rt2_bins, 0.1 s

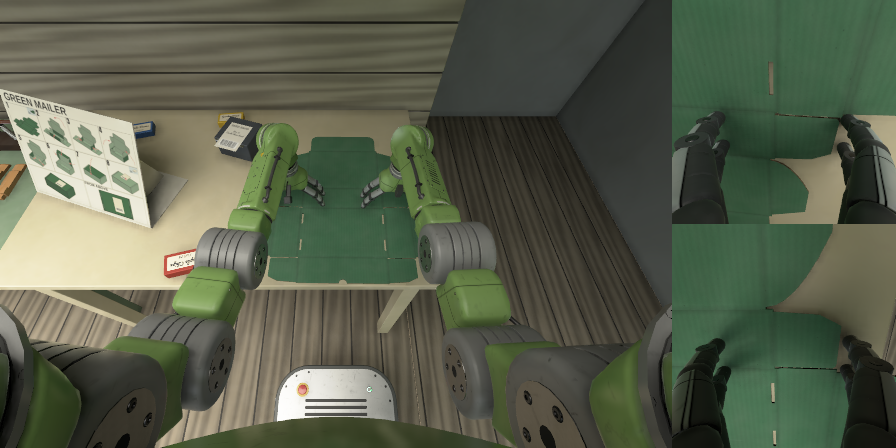R 626 -157 817, 8 6 -99, 1 -100 -6, 126, tips 18 -74 147, 18 74 147, -18 76 145, -18 -74 147. L 631 114 820, 8 -7 -99, 1 100 -7, 126, tips 18 72 147, 18 -74 147, -18 -74 147, -18 74 147. Base. Head 0 59. Camera 100 0 1558, 51 0 -86, 0 -100 0

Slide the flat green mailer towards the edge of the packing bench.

0 123 127 128 128 131 128 0 128 128 128 128 128 128 128 128 128 128 128 128 124 128 128 128 132 127 0 128 128 128 128 128 128 128 128 128 128 128 128 128 128 128 128 128
